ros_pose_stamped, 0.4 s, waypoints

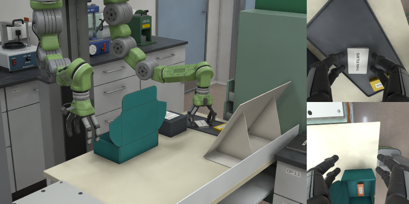R 519 -332 955, 0 0 -100, -100 -6 0, 94, tips 18 -55 147, 18 55 147, -18 54 146, -18 -55 147. L 545 324 840, 0 0 -100, 50 86 0, 64, tips 18 40 147, 18 -40 147, -18 -40 146, -18 40 147. Base. Camera 1780 -1162 1607, -69 65 -33, 69 73 0
right_pose: {position: {x: 0.5192, y: -0.3319, z: 0.9555}, orientation: {x: -0.730, y: 0.684, z: 0.000, w: 0.000}}
right_gripper: {position: 0.0940}
right_thumb: {thumb_x: 0.0184, thumb_y: -0.0547, thumb_z: 0.1468}
right_index: {index_x: 0.0184, index_y: 0.0553, index_z: 0.1466}
right_middle: {middle_x: -0.0184, middle_y: 0.0545, middle_z: 0.1464}
right_ring: {ring_x: -0.0184, ring_y: -0.0548, ring_z: 0.1468}
left_pose: {position: {x: 0.5451, y: 0.3236, z: 0.8401}, orientation: {x: 0.261, y: 0.965, z: 0.000, w: 0.000}}
left_gripper: {position: 0.0643}
left_thumb: {thumb_x: 0.0184, thumb_y: 0.0401, thumb_z: 0.1466}
left_index: {index_x: 0.0184, index_y: -0.0401, index_z: 0.1465}
left_middle: {middle_x: -0.0184, middle_y: -0.0404, middle_z: 0.1464}
left_ring: {ring_x: -0.0184, ring_y: 0.0402, ring_z: 0.1466}
base: {forward: 0.0000, left: 0.0000, turn_left: 0.000}

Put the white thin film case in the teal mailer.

right_pose: {position: {x: 0.5194, y: -0.3319, z: 0.9554}, orientation: {x: -0.730, y: 0.684, z: 0.000, w: 0.000}}
right_gripper: {position: 0.0937}
right_thumb: {thumb_x: 0.0184, thumb_y: -0.0545, thumb_z: 0.1466}
right_index: {index_x: 0.0184, index_y: 0.0548, index_z: 0.1460}
right_middle: {middle_x: -0.0184, middle_y: 0.0548, middle_z: 0.1463}
right_ring: {ring_x: -0.0184, ring_y: -0.0545, ring_z: 0.1472}
left_pose: {position: {x: 0.5452, y: 0.3237, z: 0.8401}, orientation: {x: 0.261, y: 0.965, z: 0.000, w: 0.000}}
left_gripper: {position: 0.0484}
left_thumb: {thumb_x: 0.0184, thumb_y: 0.0312, thumb_z: 0.1466}
left_index: {index_x: 0.0184, index_y: -0.0317, index_z: 0.1466}
left_middle: {middle_x: -0.0184, middle_y: -0.0320, middle_z: 0.1465}
left_ring: {ring_x: -0.0184, ring_y: 0.0318, ring_z: 0.1466}
base: {forward: 0.0000, left: -0.0001, turn_left: 0.000}
